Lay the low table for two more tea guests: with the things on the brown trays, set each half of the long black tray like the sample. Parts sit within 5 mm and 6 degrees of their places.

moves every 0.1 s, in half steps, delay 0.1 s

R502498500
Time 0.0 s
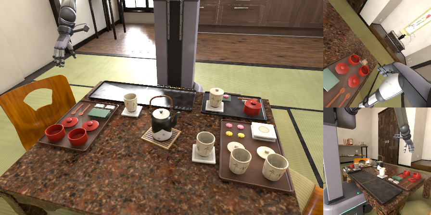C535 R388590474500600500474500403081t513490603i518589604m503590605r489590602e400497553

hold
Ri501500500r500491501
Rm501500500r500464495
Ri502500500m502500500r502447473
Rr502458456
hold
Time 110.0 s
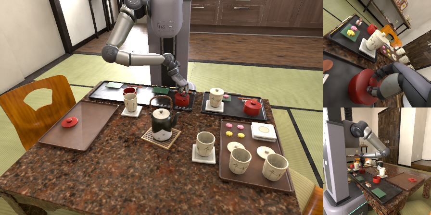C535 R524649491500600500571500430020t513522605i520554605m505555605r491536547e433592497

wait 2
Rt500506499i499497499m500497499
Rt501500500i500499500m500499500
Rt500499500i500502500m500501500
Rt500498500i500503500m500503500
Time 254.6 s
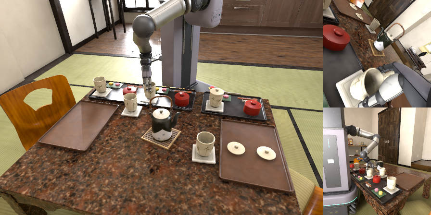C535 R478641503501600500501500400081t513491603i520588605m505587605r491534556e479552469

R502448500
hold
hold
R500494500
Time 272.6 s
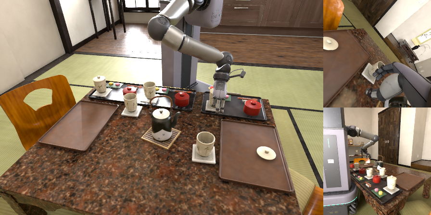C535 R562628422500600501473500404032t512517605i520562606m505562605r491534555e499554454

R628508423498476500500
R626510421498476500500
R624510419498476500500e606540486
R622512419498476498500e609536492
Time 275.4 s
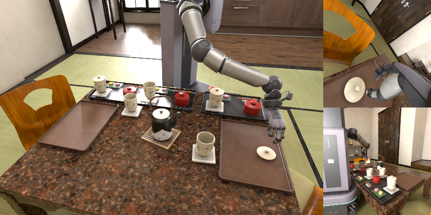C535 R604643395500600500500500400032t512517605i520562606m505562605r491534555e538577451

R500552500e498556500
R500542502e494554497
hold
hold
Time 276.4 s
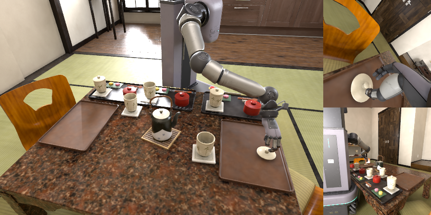C535 R604652395500600500500500400032t512517605i520562606m505562605r491534555e538586450

R502526502
R502538504
R500538502
R500530502500500500500
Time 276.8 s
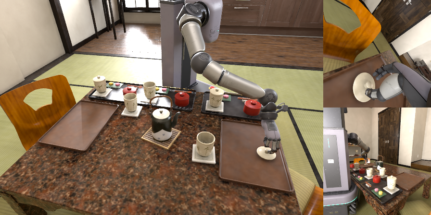C535 R604657395500600500501500400033t512517605i520563606m505562605r491534555e540588452

R500522502
hold
hold
hold
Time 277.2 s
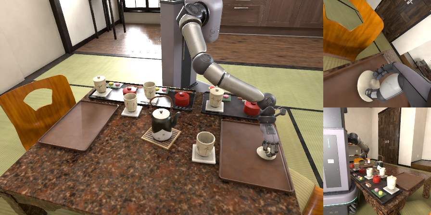C535 R604660395500600500501500400033t512516605i520563606m505562605r491534555e541589452

hold
Rt500506500i500494500m500496501
Rm500495500
Rt500506500i500494500m500495500
Rt500506500i500493500m500494500
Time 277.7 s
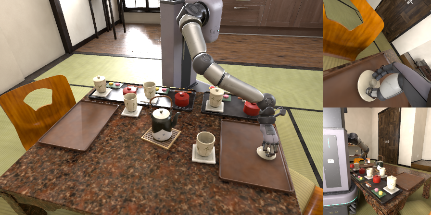C535 R604660395500600500501500400024t512521605i520558606m505558605r491534555e541589452

Ri500493500m500495500
Rt500506500i500493500m500495500
Rt500506500i500493500m500494500
Rt500506500i500498500m500495500
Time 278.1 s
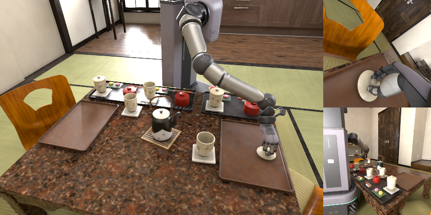C535 R604660395500600500501500400013t512526605i520551606m505552606r491534555e541589452

Rt500504499i499496499m500499499
Rt501508497i499494498m500498498r500500499
Rt501512495i498492497m499495497r500500497
Rt501514495i498492497
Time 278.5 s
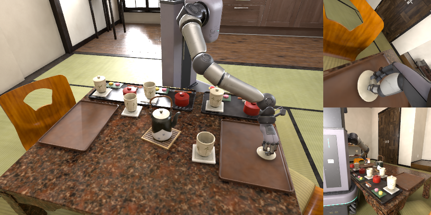C535 R604660395500600500501500400010t512528605i520549606m505551605r491534554e541589452

R500496502
R493480505t502513496m500495498r500500498
R483464512500498500500r500500498
R453456530500496500500e419484487
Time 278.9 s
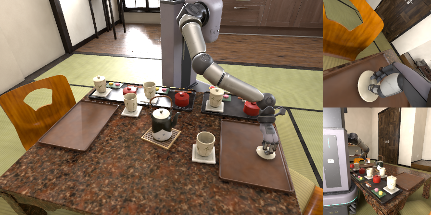C535 R603658396500600500501500400010t512528605i520549606m505551605r491534551e539588451

R423458551500494500500r500500498
R397466569500494500500
R384472578500492500500
R378478585502492500500r500501498
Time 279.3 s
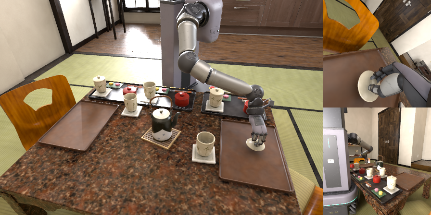C535 R589653404500600500504500400010t512528605i520549606m505551605r491534550e519583450

R376482587502490500500e367446522
R375484589502490500500
R377486589500490500500
R379488591500490502500r500501499
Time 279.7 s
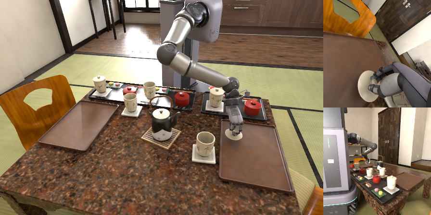C535 R569650418501600500509500400009t512528605i520549606m505551605r491535548e499574453

R381490593502488502500
R381490593502488500500
R381490591502488500500
R381490591502488500500
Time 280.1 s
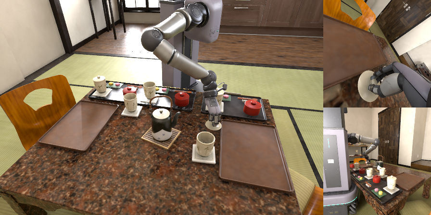C535 R548649434500600500517500401009t512528605i520549606m505551605r491536547e485560460

R381490591502488500500e453404550
R379486589502488500500e465398549
R378482585500488500500
R376474577500488500500
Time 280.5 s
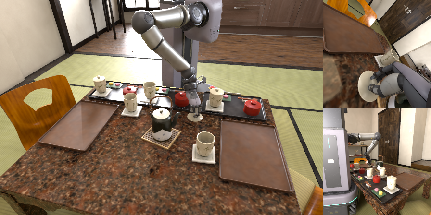C535 R530647446500600500522500403009t512528605i520549606m505551605r491536547e478544468

R375468571500488500500
R373460567502490502500
R373456567502492502500e488408583
R377452569e492414592
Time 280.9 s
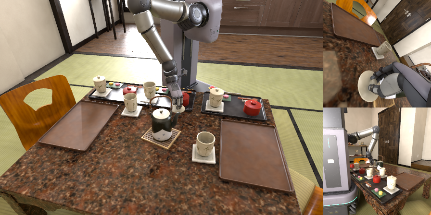C535 R508641458500600500528500404009t512528605i520549606m505551605r491536547e475529479

R382450578500502500500e495422598
R393452591502508500500e502432593
R406454606502514500500e517444556
R421460617502520500500e525462508
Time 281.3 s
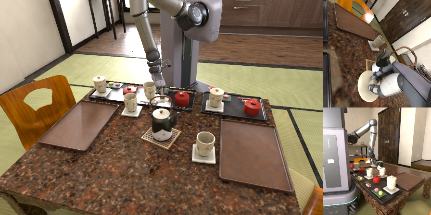C535 R492634470500600500525500403009t512528605i520549606m505551605r491536547e475517493

R434466626500524500500e523486468
R446472632500528500500e507508469
R454478632500528500500
R465488615500526500500
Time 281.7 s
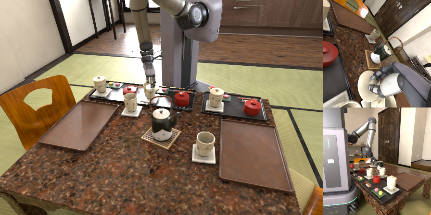C535 R482630490500600500511500401009t512528605i520549606m505551605r491536547e477516490

R477498592502520500500
R488504561502514500500
R493506535
hold
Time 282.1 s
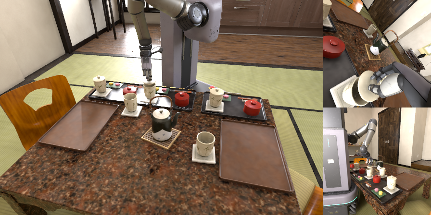C535 R478630502500600500502500400009t512528605i520549606m505551605r491536547e473521492

hold
R502500502
hold
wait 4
R502500498
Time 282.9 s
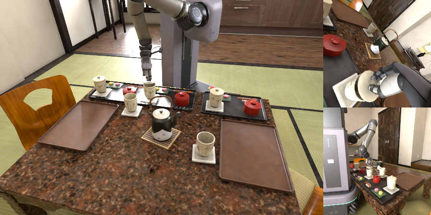C535 R478631503500600500501500400009t512528605i520549606m505551605r491536547e473522492

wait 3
R502514500
R502528500
R502532500
R502526498
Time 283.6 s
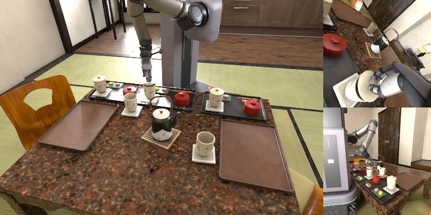C535 R478634503500600500501500400009t512528605i520549606m505551605r491536547e471525492

R502516500
hold
hold
hold
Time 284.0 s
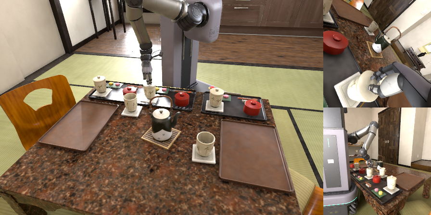C535 R478636503500600500501500400010t512528605i520549606m505551605r491536547e470527493

hold
Rt502506499i499496499m500497499
Rt500501500i500499500m500499500
Rt500499500i500502500m500502500
Rt500497500i500503500m500503500
Rt500496500i500505500m500504500
Rt500492500i500511500m500508500r500499502
Rt501488499i500514499m500508500r500499504
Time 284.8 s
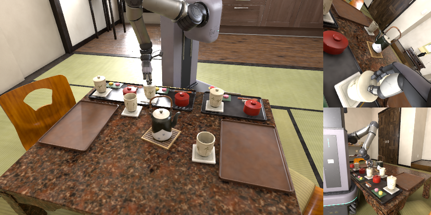C535 R478636503500600500501500400022t512522605i520556606m505558605r491535548e470527492

Rt501489499i500513499r500498505
Rr500499505
Rt501500500i499500500r500499504
R502488500t500503501i500497501r500500503
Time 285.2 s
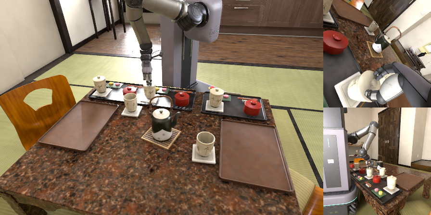C535 R478636503500600500501500400037t513514604i520565605m505561605r492534554e470527492

R502466500i500496501
R496446500
R490434503t500501500i500499500
R475426508
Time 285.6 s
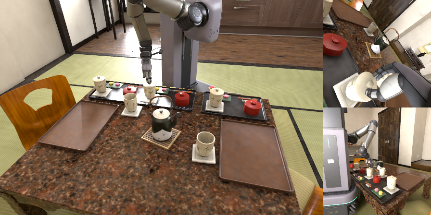C535 R478629503500600500501500400032t513517605i520562606m505562605r491534555e473521492

R461418512
R448416515e545456472
R442416517e539470467
R446426515
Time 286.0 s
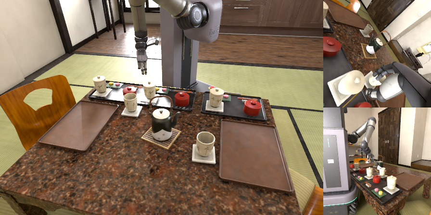C535 R470617505500600500501500400032t513517605i520562606m505562605r491534555e481513488

R457440512
R469458507
hold
hold
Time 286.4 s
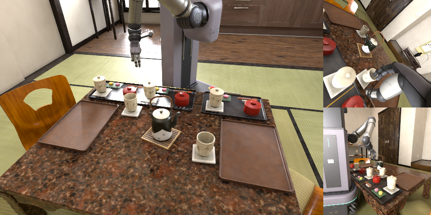C535 R464609507500600500501500400032t513517605i520562606m505562605r491534555e484511486

R498496502
hold
hold
hold
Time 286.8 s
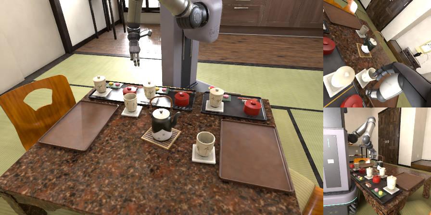C535 R464608507500600500501500400032t513517605i520562606m505562605r491534555e484511486

hold
hold
hold
hold
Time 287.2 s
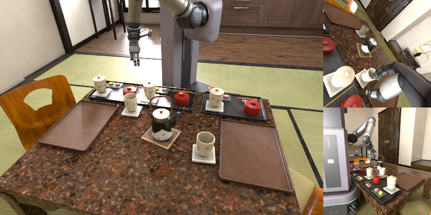C535 R464609507500600500501500400032t513517605i520562606m505562605r491534555e484511486

hold
hold
hold
hold
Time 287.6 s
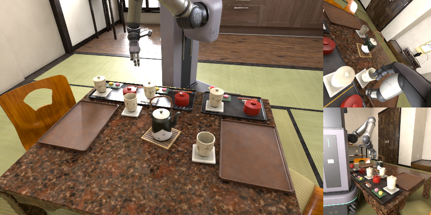C535 R464609507500600500501500400032t513517605i520562606m505562605r491534555e484511486

done
